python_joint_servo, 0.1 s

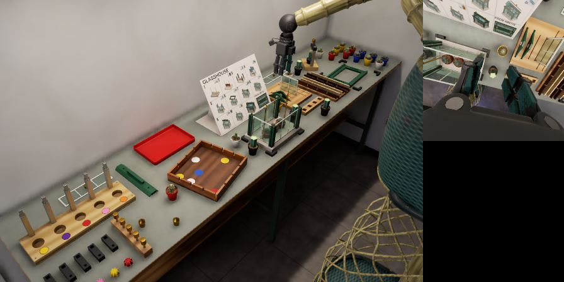R joints 120 36 45 93 -65 -65 43, 809 -234 281, 0 1 -100, -2 -100 -1, 50. Torso joints 807. Base. Camera -72 1218 1134, 54 -57 -62, -73 -69 0
arm.servo_j([2.096, 0.633, 0.793, 1.631, -1.128, -1.131, 0.748])
arm.gripper.move(0.050)
torso.move(0.807)
base.move(0.000, 0.000, 0.000)

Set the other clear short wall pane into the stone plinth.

arm.servo_j([2.085, 0.673, 0.777, 1.573, -1.131, -1.147, 0.660])
